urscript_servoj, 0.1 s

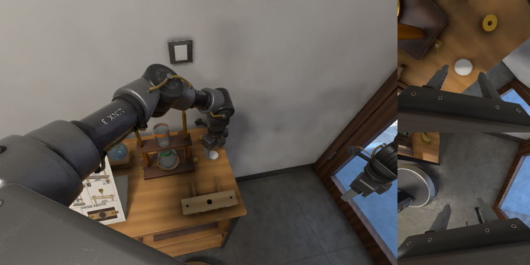R joints 90 37 -121 81 -60 4 -102, 562 -358 123, 0 0 -100, 84 -54 0, 62. L joints 80 3 -126 53 -54 12 29, 608 143 48, 0 0 -100, 89 -46 0, 70. Torso joints 834. Base. Head 21 49. Camera 122 28 746, 61 23 -76, 36 -93 0
servoj([1.5705, 0.6492, -2.1067, 1.4189, -1.0396, 0.0732, -1.7775]) # right
rq_move(111) # right
servoj([1.4013, 0.0604, -2.1981, 0.9255, -0.9489, 0.2173, 0.5140]) # left
rq_move(94) # left
set_torso([0.834])
set_base([0.000, 0.000, 0.0000])
set_head([0.3684, 0.8619])

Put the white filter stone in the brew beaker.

servoj([1.5716, 0.6505, -2.1063, 1.4215, -1.0403, 0.0726, -1.7765]) # right
servoj([1.3455, 0.0414, -2.1911, 0.8474, -0.9389, 0.2098, 0.4720]) # left
